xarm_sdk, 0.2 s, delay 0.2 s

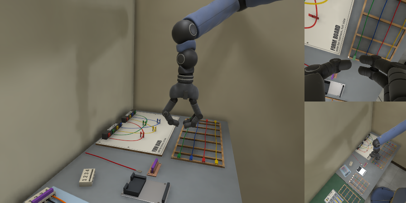R 488 -465 128, 1 1 -100, -100 -7 -1, 16, tips 0 -20 159, 15 18 161, -15 18 161. Base. Camera 538 329 446, 8 -96 -27, -99 -10 4
arm.set_servo_cartesian([487.7, -464.5, 128.1, -179.6, 0.4, -85.8])
arm.set_gripper_position(87)
arm.move_thumb(0.0, -19.9, 158.6)
arm.move_index(15.2, 18.2, 160.6)
arm.move_middle(-15.2, 18.2, 160.6)
base.move(0.0, 0.0, 0.0)

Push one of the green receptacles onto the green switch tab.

arm.set_servo_cartesian([485.4, -460.1, 37.4, -179.4, 0.3, -82.6])
arm.set_gripper_position(86)
arm.move_thumb(0.0, -19.5, 158.7)
arm.move_index(15.2, 19.0, 160.1)
arm.move_middle(-15.2, 19.0, 160.1)
base.move(0.1, 0.1, 0.0)
